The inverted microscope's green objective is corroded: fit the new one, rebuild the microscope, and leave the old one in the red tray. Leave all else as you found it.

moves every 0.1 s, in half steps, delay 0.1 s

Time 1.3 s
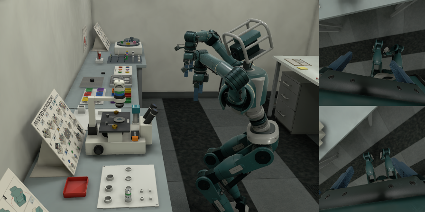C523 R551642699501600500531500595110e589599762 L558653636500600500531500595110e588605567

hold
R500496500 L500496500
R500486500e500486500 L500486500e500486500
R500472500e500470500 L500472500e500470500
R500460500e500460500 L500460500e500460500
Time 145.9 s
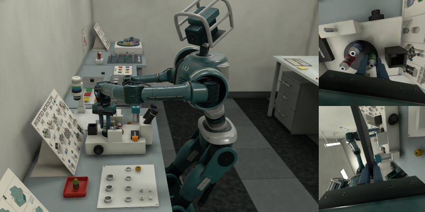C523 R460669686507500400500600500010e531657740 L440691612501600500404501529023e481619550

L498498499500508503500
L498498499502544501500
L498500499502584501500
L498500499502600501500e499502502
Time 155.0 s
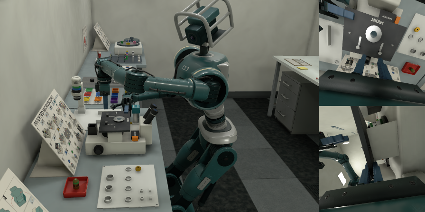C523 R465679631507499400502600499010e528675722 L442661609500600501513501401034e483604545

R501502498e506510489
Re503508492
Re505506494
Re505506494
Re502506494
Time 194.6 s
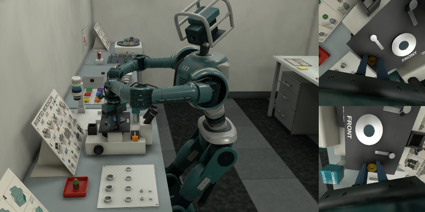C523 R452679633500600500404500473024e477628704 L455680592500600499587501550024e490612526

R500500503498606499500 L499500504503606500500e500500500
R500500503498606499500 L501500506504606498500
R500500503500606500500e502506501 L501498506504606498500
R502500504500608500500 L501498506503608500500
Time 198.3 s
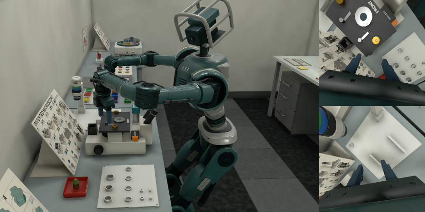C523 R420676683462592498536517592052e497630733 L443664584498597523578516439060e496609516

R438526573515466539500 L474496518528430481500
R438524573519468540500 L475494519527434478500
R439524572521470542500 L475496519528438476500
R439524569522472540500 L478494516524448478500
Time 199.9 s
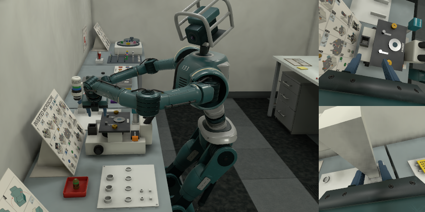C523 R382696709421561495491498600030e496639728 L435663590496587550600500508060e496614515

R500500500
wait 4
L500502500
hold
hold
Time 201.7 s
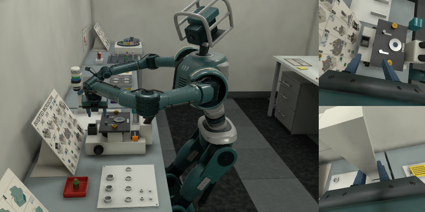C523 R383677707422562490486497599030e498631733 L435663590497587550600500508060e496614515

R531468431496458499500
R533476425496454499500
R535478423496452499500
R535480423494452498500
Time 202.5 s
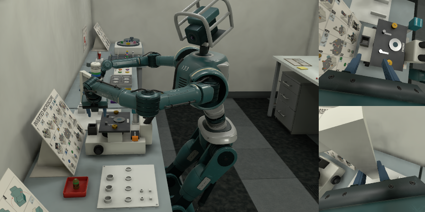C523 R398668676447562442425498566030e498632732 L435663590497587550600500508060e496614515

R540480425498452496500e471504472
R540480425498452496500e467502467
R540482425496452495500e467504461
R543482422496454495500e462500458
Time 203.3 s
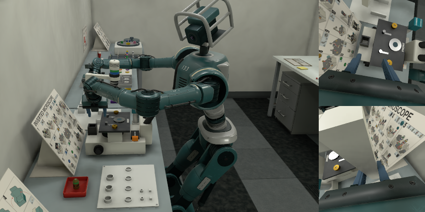C523 R416661640499562422400498500030e484633716 L435663590496587550600500508060e496614515

R530492419499484494500
R527494422499490494500e481498465
R523496424498496496500e485498471
R520496425e486500469
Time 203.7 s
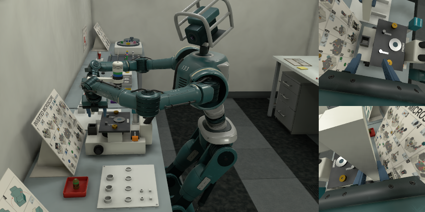C523 R422661622506562422400499492030e480633708 L435663590497587550600500508060e496614515

R521498428e486502466
R519500436e486504466
R515502448e489504471
R509504466e493502479
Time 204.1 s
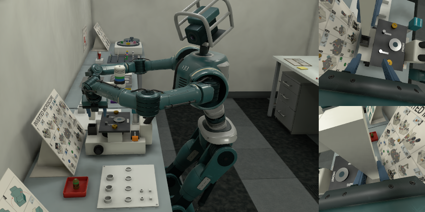C523 R425662608506562422400499492030e478634702 L435663590497587550600500508060e496614515

R505504481
R503502492
R501498498499500494500
hold
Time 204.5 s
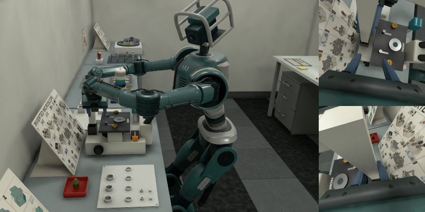C523 R426663605506562422400499492030e477635700 L435663590496587550600500508060e496614515

hold
hold
R502496501499500494500
R502500501
R500506503501498496500
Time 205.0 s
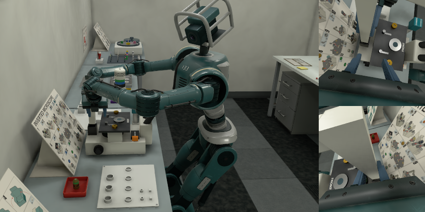C523 R426664605507561421400500491030e477635700 L435663590496587550600500508060e496614515

R500514503
R502518501
R502522501
R502528501499500494500
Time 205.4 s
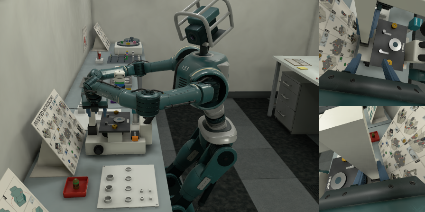C523 R426668605507562422400500491030e477637699 L435663590496587550600500508060e496614515

R503536500
R503536500
R503528500
R503522500501500496500
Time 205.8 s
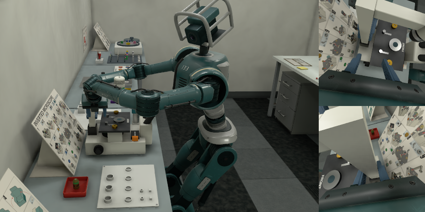C523 R425676605508562422400500491030e478641698 L435663590496587550600500508060e496614515

R504512501
hold
hold
R503502500500500497522
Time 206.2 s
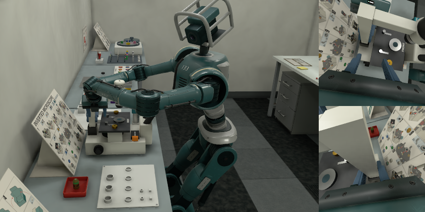C523 R425678605507562422400500491030e478642697 L435663590496587550600500508060e496614515

hold
hold
R500504503
R500504503500500500500
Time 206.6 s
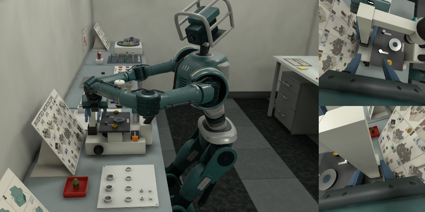C523 R426678605508562422400501490052e478642697 L435663590496587550600500508060e496614515

hold
R499494507 L503496492
R498482522e500484520 L511488476
R497466540 L519480459
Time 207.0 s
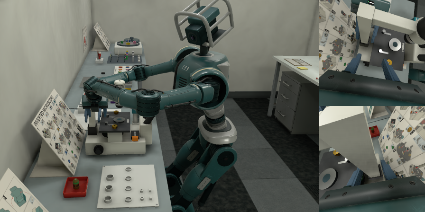C523 R425677607508562422400501491052e479641699 L436662587496587550600500508060e498614513

R497454559 L524476450
R499448573 L525474446
R506448583 L526474444
R517452586 L524478450
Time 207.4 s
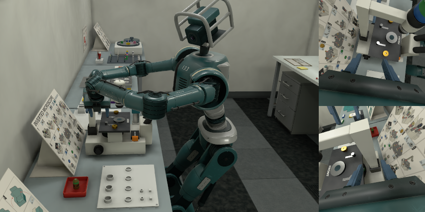C523 R426666623508562422400500491052e482636710 L441657575496587550600500508060e506613505

R524458587e536476568 L519482459e530490475
R527462586 L512488471
R525464582 L507494488
R523472568
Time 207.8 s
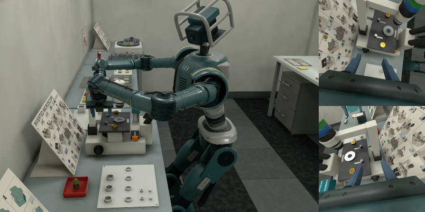C523 R430658639507562422400500491052e490632724 L444654569496587550600500508060e510611501

R515480549
R509486527
R504494511
hold
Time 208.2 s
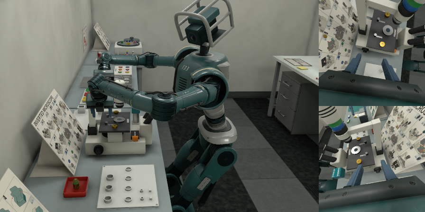C523 R433654649508562422400501490052e494631729 L444654569496587550600500508060e510611501

hold
hold
hold
hold
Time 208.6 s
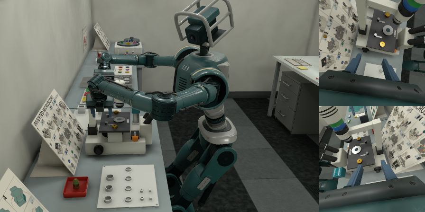C523 R433654649508562422400501490052e494631729 L444654569496587550600500508060e510611501

hold
hold
hold
hold
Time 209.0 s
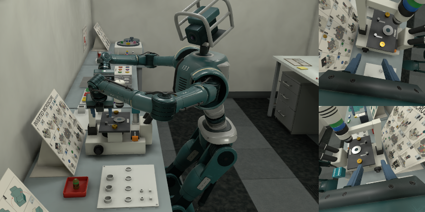C523 R433654649508562422400501490052e494631729 L444654569496587550600500508060e510611501

done
